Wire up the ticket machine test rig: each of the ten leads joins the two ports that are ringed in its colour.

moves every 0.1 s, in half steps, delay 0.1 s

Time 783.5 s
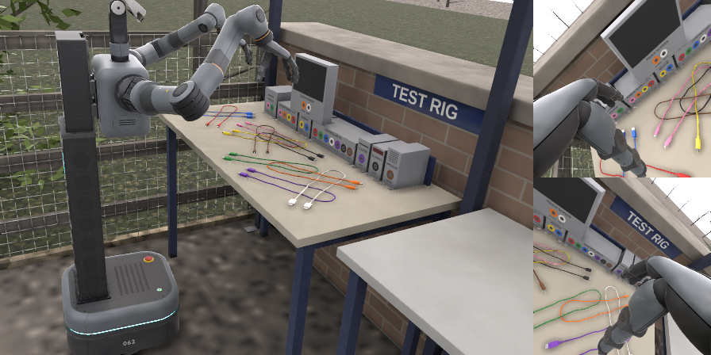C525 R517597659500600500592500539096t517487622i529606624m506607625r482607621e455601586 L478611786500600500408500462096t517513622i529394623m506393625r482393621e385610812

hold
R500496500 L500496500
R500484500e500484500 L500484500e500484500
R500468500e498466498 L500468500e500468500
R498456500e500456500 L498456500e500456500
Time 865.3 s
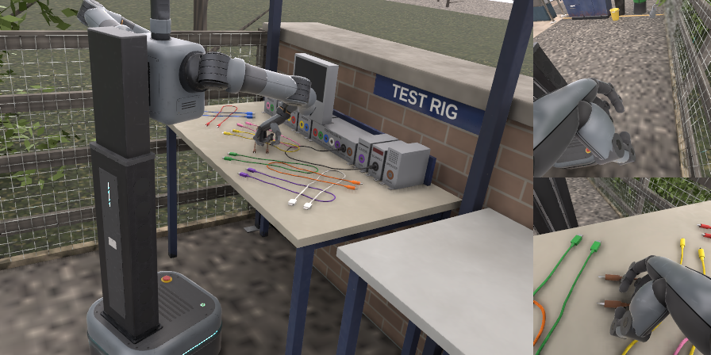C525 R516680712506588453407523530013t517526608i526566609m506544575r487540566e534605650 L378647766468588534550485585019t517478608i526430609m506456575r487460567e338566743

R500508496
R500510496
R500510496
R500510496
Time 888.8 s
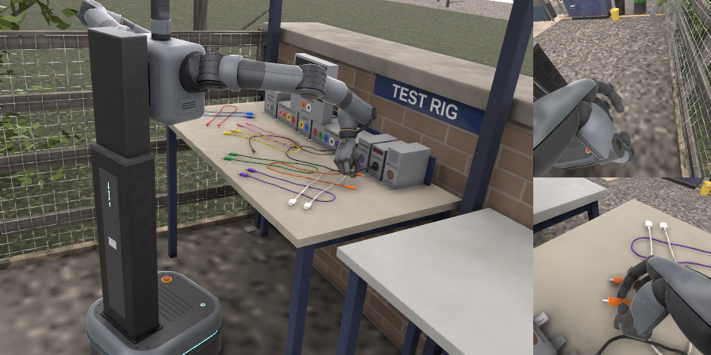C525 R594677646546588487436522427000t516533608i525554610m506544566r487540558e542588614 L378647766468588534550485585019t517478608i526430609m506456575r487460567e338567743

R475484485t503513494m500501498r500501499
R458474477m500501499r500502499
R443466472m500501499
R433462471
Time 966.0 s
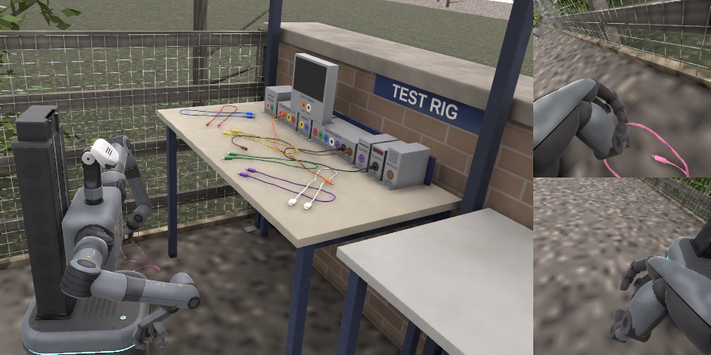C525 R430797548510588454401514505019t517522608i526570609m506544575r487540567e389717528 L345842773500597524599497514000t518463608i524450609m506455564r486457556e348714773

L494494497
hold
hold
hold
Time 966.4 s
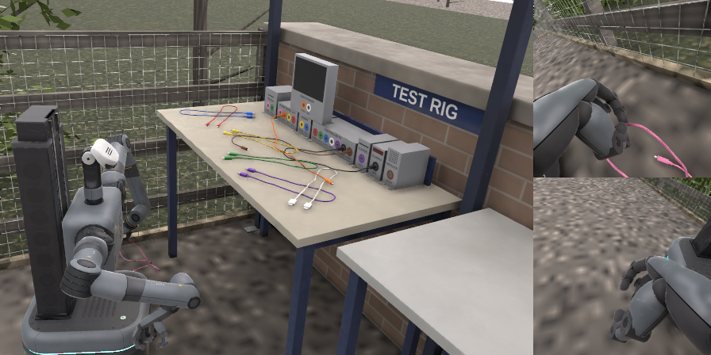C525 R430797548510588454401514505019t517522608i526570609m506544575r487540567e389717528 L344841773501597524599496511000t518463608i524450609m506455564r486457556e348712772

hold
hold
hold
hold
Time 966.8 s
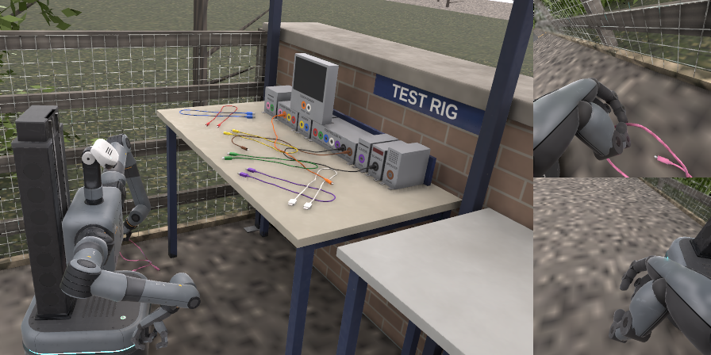C525 R430797548510588454401514505019t517522608i526570609m506544575r487540567e389717528 L344841773501597524599496511000t518463608i524450609m506455564r486457556e348712772

R500496500 L500496500
R500490500e500490500 L500490500e498492500
R500484500e500482500 L500484500e500486502
R500478500e502476500 L500480500e500480502
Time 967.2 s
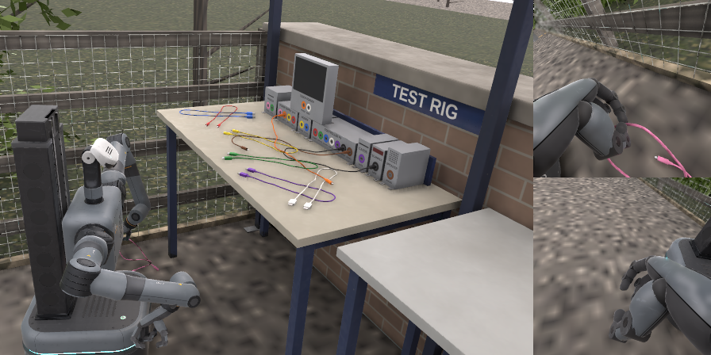C525 R430795548510588454401514505019t517522608i526570609m506544575r487540567e388715528 L344839773501597524599496511000t518463608i524450609m506455564r486457556e347710772

R500472500e500472500 L500472500e500474500
R500466500e500466500 L500466500e500466500
R500462500e500462500 L500460500e500460500
R500456500e498458500 L500454500e500454498
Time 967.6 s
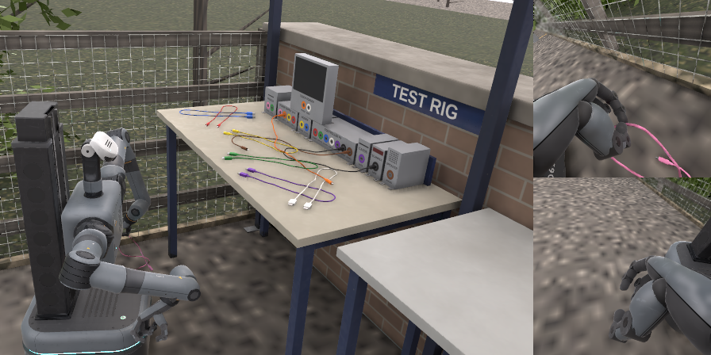C525 R430787548510588454401514505019t517522608i526570609m506544575r487540567e388707528 L344831773501597524599496511000t518463608i524450609m506455564r486457556e347703772

R500450500e496456500 L500450500e498450496
R500452500e498458500 L500454500e498454498
R500456500e498458500 L500456500e500458498
R500460500e500460500 L500460500e500460500
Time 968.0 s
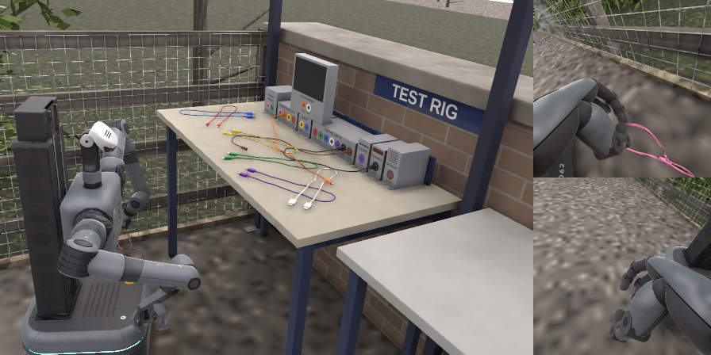C525 R430777548510588454401514505019t517522608i526570609m506544575r487540567e388698528 L344821773501597524599496511000t518463608i524450609m506455564r486457556e347692771

R500462500e500460500 L500460500e500462500
R500462500e500460500 L500460500e500460500
R500460500e500460500 L500460500e500460500
R500460500e500460500 L500462500e500462500
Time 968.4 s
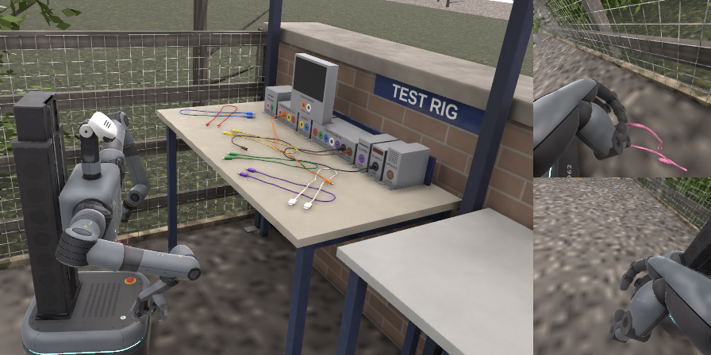C525 R430768548510588454401514505019t517522608i526570609m506544575r487540567e388689528 L344812773501597524599496511000t518463608i524450609m506455564r486457556e347683771

R500460500e500460500 L500460500e500460500
R500460500e500460500 L500460500e500460500
R500462498e500460500 L500462500e500462502
R500460500e500460500 L500460500e500460500
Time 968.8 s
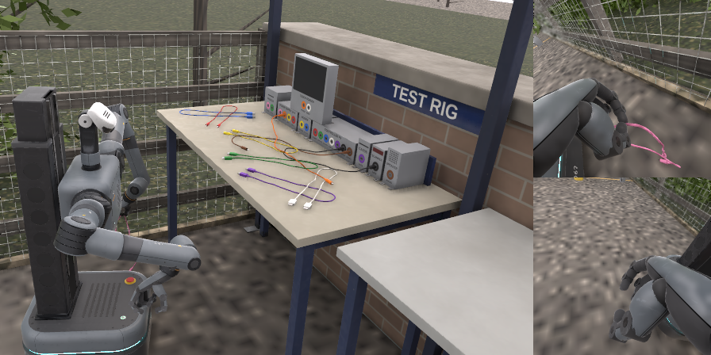C525 R430759548510588454401514505019t517522608i526570609m506544575r487540567e388680528 L344803773501597524599496511000t518463608i524450609m506455564r486457556e347675771

R500460500e500460500 L500458500e500458500
R500460500e500460500 L500460500e500460500
R500462500e500460500 L500462500e500462500
R500462500e500460500 L500462500e500462500
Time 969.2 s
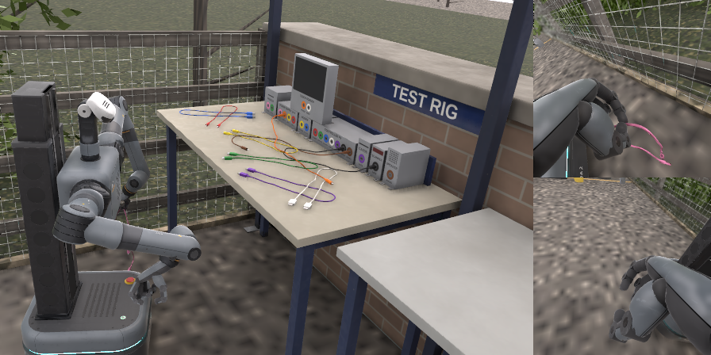C525 R430750548510588454401514505019t517522608i526570609m506544575r487540567e388671528 L344794773501597524599496511000t518463608i524450609m506455564r486457556e347666771

R500462500e500460500 L500462500e502462500
R500460500e500460500 L500462500e502462500
R500458500e498460500 L500458500e498458498
R500462500e500462500 L500460500e500460500
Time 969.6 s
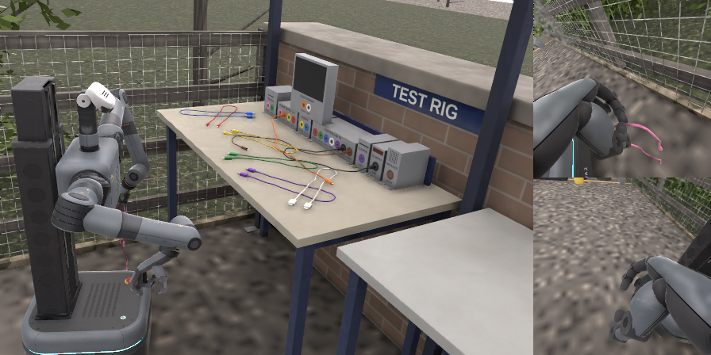C525 R430743548510588454401514505019t517522608i526570609m506544575r487540567e388665528 L344787773501597524599496511000t518463608i524450609m506455564r486457556e347659771

R500464500e502462500 L500462500e500464502
R500460500e500460500 L500460500e500460500
R500458500e500460500 L500460500e500460500
R500458500e498460500 L498458500e500458500
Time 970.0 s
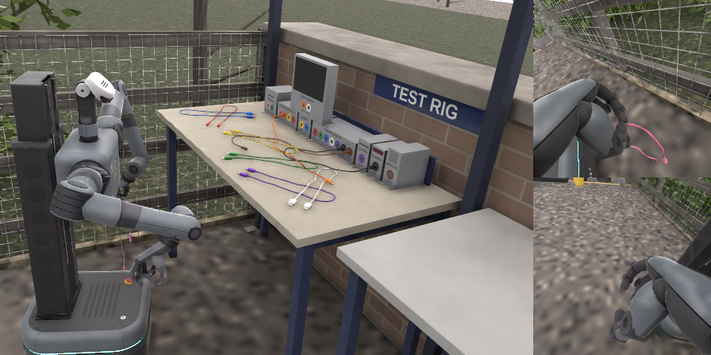C525 R430733548510588454401514505019t517522608i526570609m506544575r487540567e388654528 L344777773501597524599496511000t518463608i524450609m506455564r486457556e347648771

R500460500e500460500 L500460500e500460500
R500460500e500460500 L500460500e500460500
R500462500e500460500 L500462500e500462500
R500462500e500460500 L500460500e500462500
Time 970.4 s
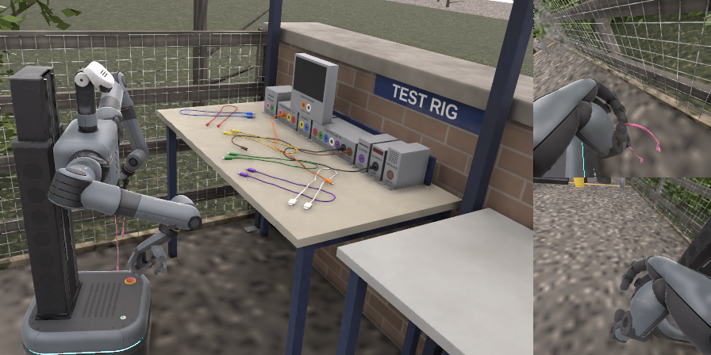C525 R430724548510588454401514505019t517522608i526570609m506544575r487540567e388645528 L344768773501597524599496511000t518463608i524450609m506455564r486457556e347639771

R500462500e500460500 L500460500e500460500
R500462500e500460500 L500460500e500462500
R500460500e500460500 L500460500e500460500
R500458500e500460500 L500460500e500460500
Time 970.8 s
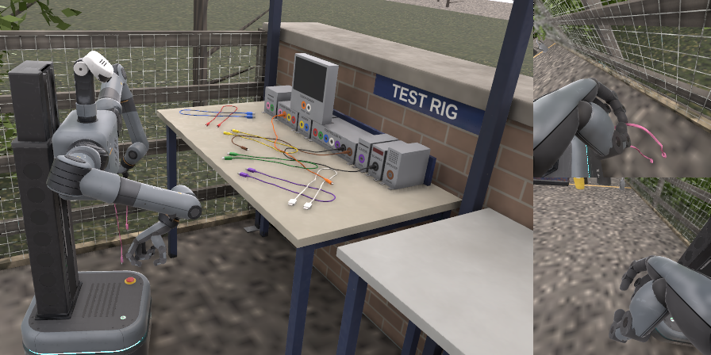C525 R430715548510588454401514505019t517522608i526570609m506544575r487540567e388636528 L344759773501597524599496511000t518463608i524450609m506455564r486457556e347630771

R500460500e500460500 L500460500e500460500
R498460500e500460500 L500460500e500460500
R500460500e500460500 L500460500e500460500
R500460500e500460500 L500460500e500462500
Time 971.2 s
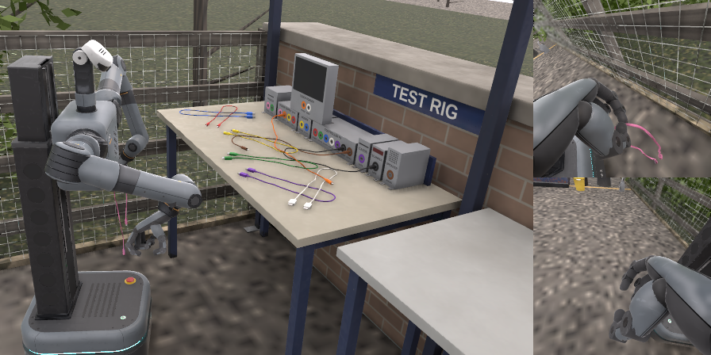C525 R430706548510588454401514505019t517522608i526570609m506544575r487540567e388627528 L344750773501597524599496511000t518463608i524450609m506455564r486457556e347621771

R500462500e502460500 L500462500e500462502
R500468500e504460500 L500466500e502468504
R500474500e504466500 L500474500e504474504
R500480500e502476500 L500480500e502480502
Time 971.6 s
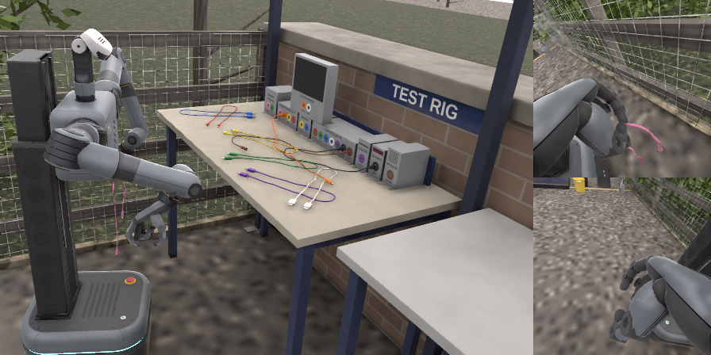C525 R430699548510588454401514505019t517522608i526570609m506544575r487540567e389619528 L344743773501597524599496511000t518463608i524450609m506455564r486457556e347614772

R500484500e500486500 L500484500e500486500
Re500492500 L500490500
hold
hold
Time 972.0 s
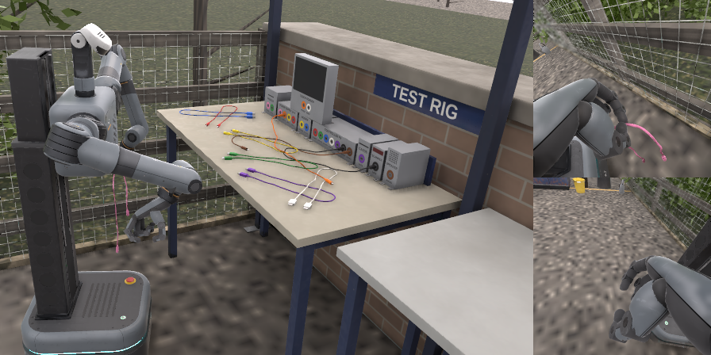C525 R430697548510588454401514505019t517522608i526570609m506544575r487540567e389616528 L344741773501597524599496511000t518463608i524450609m506455564r486457556e347612772

hold
hold
R500498500
hold
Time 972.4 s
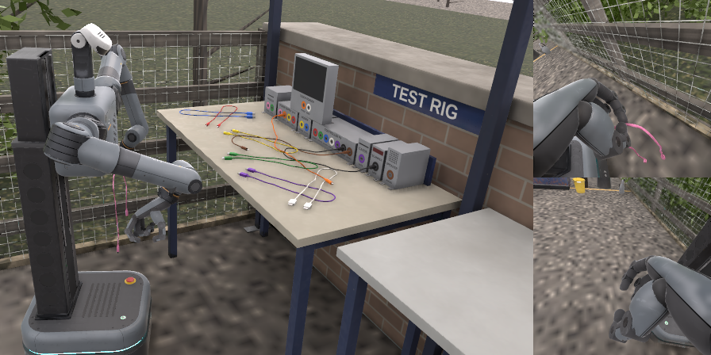C525 R430697548510588454401514505019t517522608i526570609m506544575r487540567e389617528 L344741773501597524599496511000t518463608i524450609m506455564r486457556e347612772

hold
hold
R500496500 L500496500
R500492500e500494500 L500492500e500492500
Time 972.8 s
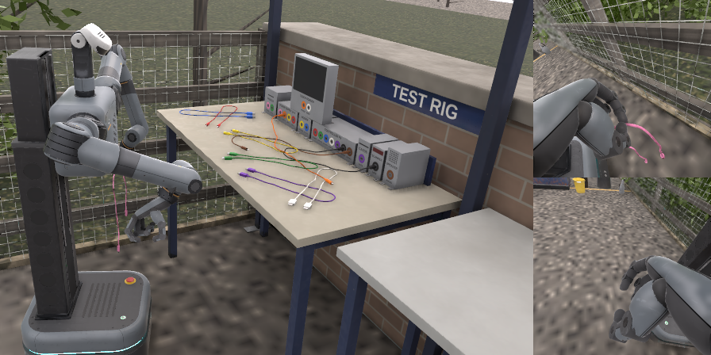C525 R430697548510588454401514505019t517522608i526570609m506544575r487540567e389616528 L344741773501597524599496511000t518463608i524450609m506455564r486457556e347612772

R500486500e500486500 L500486500e500486500
R500480500e500478500 L500480500e500480500
R500474500e500472500 L500474500e500474500
R500466500e500466500 L500466500e500468500
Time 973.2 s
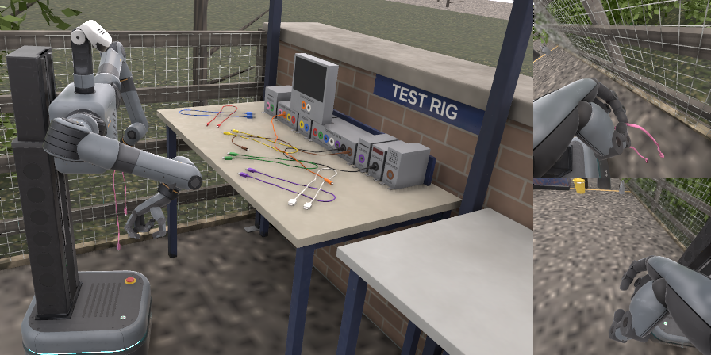C525 R430693548510588454401514505019t517522608i526570609m506544575r487540567e389612528 L344736773501597524599496511000t518463608i524450609m506455564r486457556e347608772

R500462500e500462500 L500460500e500462500
R500456500e498460500 L500456500e500456498
R500450500e496458500 L500452500e498452496
R500452500e496458500 L500450500e498452496
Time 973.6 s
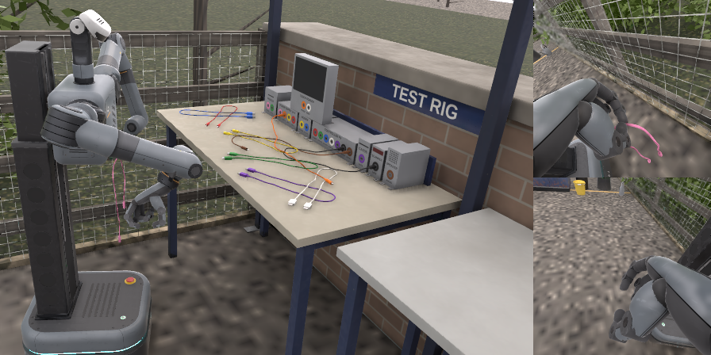C525 R430684548510588454401514505019t517522608i526570609m506544575r487540567e388606528 L344728773501597524599496511000t518463608i524450609m506455564r486457556e347601772

R500458498e498460500 L500458500e500458500
R500462498e500462500 L500462500e500462502
R500462500e500462500 L500462500e500462500
R500462500e500462500 L500460500e500460500
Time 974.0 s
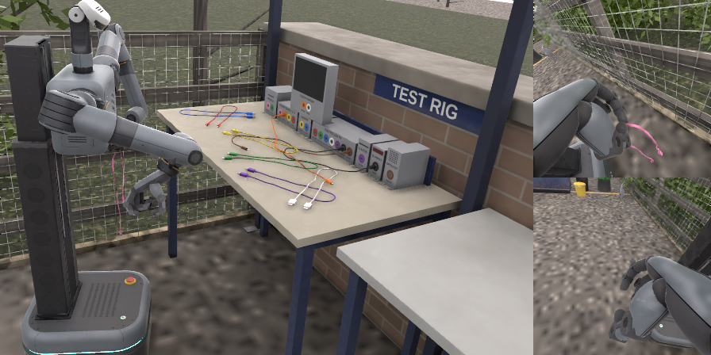C525 R430674548510588454401514505019t517522608i526570609m506544575r487540567e388594528 L344717773501597524599496511000t518463608i524450609m506455564r486457556e347589771

R500460500e500460500 L500460500e500460500
R500462500e500460500 L500462500e500462502
R500460500e500460500 L500460500e500460500
R500460500e500460500 L500460500e500460500
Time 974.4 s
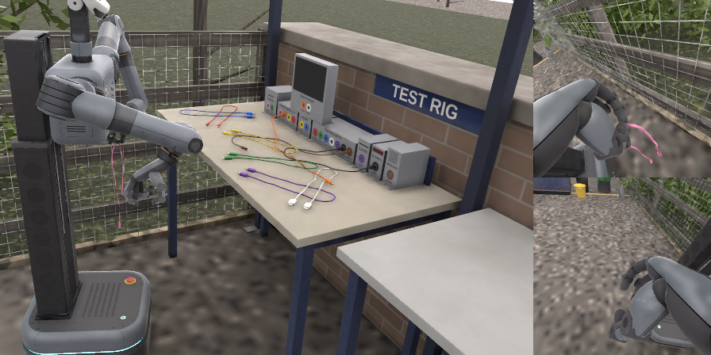C525 R430666548510588454401514505019t517522608i526570609m506544575r487540567e388588528 L344710773501597524599496511000t518463608i524450609m506455564r486457556e347582771

R500458500e500460500 L500458500e500458500
R500460500e500460500 L500460500e500460500
R500462500e500460500 L498462500e500462500
R500462500e500460500 L500462500e500462500
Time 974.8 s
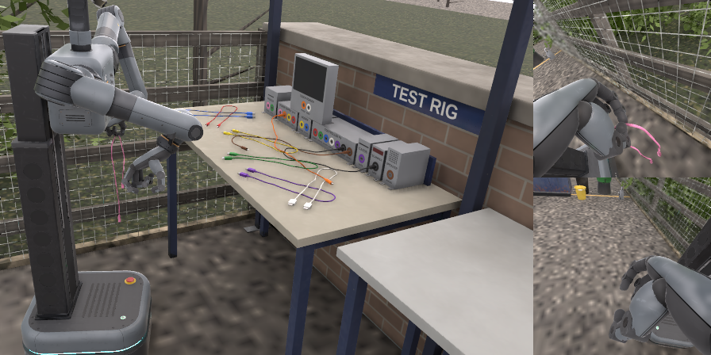C525 R430656548510588454401514505019t517522608i526570609m506544575r487540567e388577528 L344700773501597524599496511000t518463608i524450609m506455564r486457556e347571771

R500462500e500460500 L500460500e500462500
R500458500e498460500 L500458500e500458500
R500458500e498460500 L500458498e500458500
R498460500e500460500 L500460498e500460500
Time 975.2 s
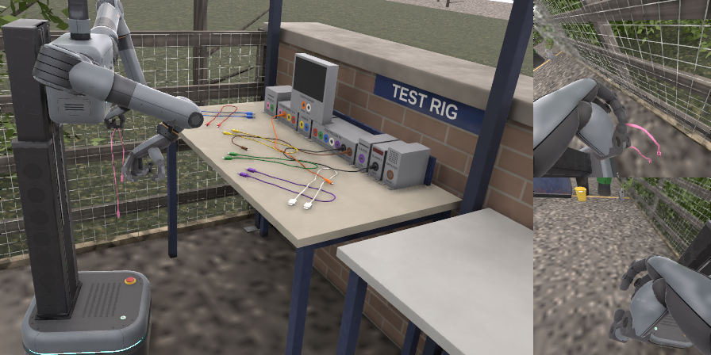C525 R430647548510588454401514505019t517522608i526570609m506544575r487540567e388568528 L344691773501597524599496511000t518463608i524450609m506455564r486457556e347562771

R500462500e500460500 L500460500e500462500
R500462500e500460500 L500460502e500462500
R500462500e500460500 L500462500e500462500
R500462500e500460500 L500462500e500462500
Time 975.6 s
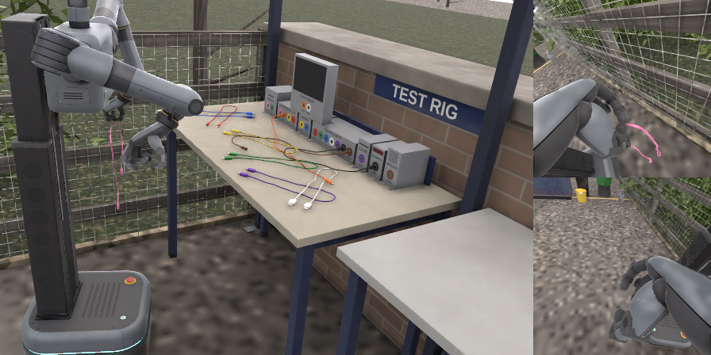C525 R430638548510588454401514505019t517522608i526570609m506544575r487540567e388559528 L344682773501597524599496511000t518463608i524450609m506455564r486457556e347554771

R500458500e500460500 L500458500e500458500
R500458500e500460500 L500458500e500460500
R500458500e500460500 L500458500e500460500
R500462500e500460500 L500462500e500462500
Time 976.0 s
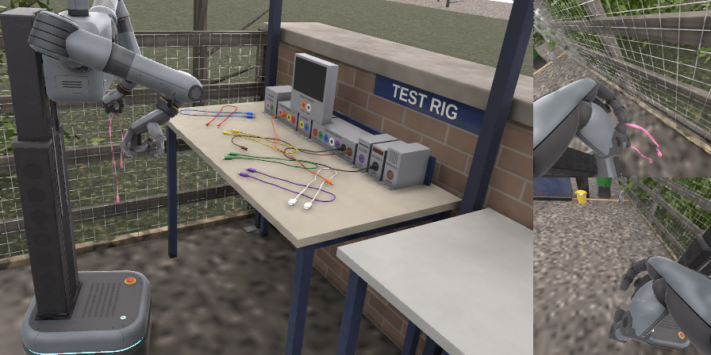C525 R430629548510588454401514505019t517522608i526570609m506544575r487540567e388550528 L344673773501597524599496511000t518463608i524450609m506455564r486457556e347544771

R500460500e500460500 L500460500e500460500
R500458500e500460500 L500458500e500460500
R500460500e500460500 L500458500e500460500
R500462500e500460500 L500462500e502462500
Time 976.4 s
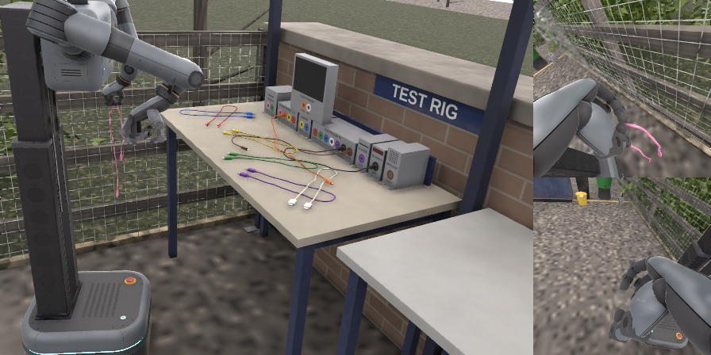C525 R430621548510588454401514505019t517522608i526570609m506544575r487540567e388543528 L344665773501597524599496511000t518463608i524450609m506455564r486457556e347538771

R500462500e500460500 L500462500e502462502
R500460500e500460500 L498460500e500460500
R500460500e500460500 L500460500e500460500
R500460500e500460500 L500460500e500460500
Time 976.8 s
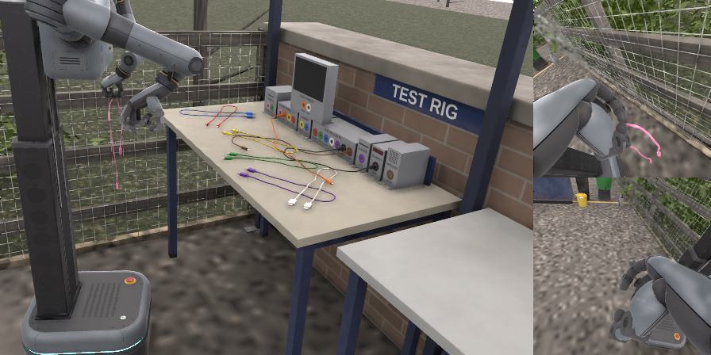C525 R430613548510588454401514505019t517522608i526570609m506544575r487540567e388535528 L344656773501597524599496511000t518463608i524450609m506455564r486457556e347529771

R500460498e500460500 L500460500e500460500
R500460498e500460500 L500460500e500460500
R500462500e500460500 L500460500e500462500
R498466500e502462500 L500464500e500466502
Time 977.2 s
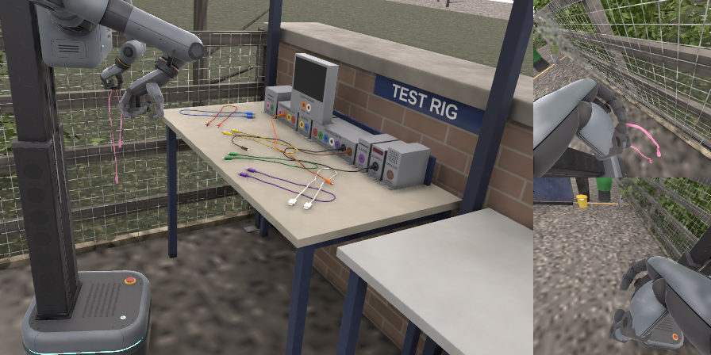C525 R430603548510588454401514505019t517522608i526570609m506544575r487540567e388524528 L344647773501597524599496511000t518463608i524450609m506455564r486457556e347518771

R500470500e504464500 L500470500e502472504
R500476500e504470500 L500476498e504478504
R500482500e502480500 L500484498e502484502
R500488500e500490500 L500490500e500490500
